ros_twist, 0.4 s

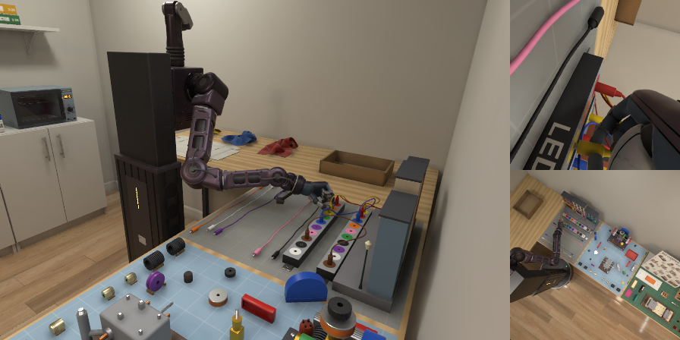R 120 -635 43, -16 -87 -47, 97 -23 10, 0, tips 10 30 90, 16 47 92, 5 38 52, -9 37 47, -19 36 43. Base. Camera -732 -964 490, 75 56 -35, 61 -79 3

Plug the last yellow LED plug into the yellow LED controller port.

twist: {linear: {x: -0.001, y: -0.001, z: -0.008}, angular: {x: 0.00, y: 0.00, z: 0.01}}
gripper: {position: 0.000}
thumb: {thumb_x: 0.000, thumb_y: 0.000, thumb_z: 0.000}
index: {index_x: 0.000, index_y: 0.000, index_z: 0.000}
middle: {middle_x: 0.000, middle_y: 0.000, middle_z: 0.000}
ring: {ring_x: 0.000, ring_y: 0.000, ring_z: 0.000}
little: {little_x: 0.000, little_y: 0.000, little_z: 0.000}
cmd_vel: {linear: {x: 0.000, y: 0.000}, angular: {z: 0.000}}
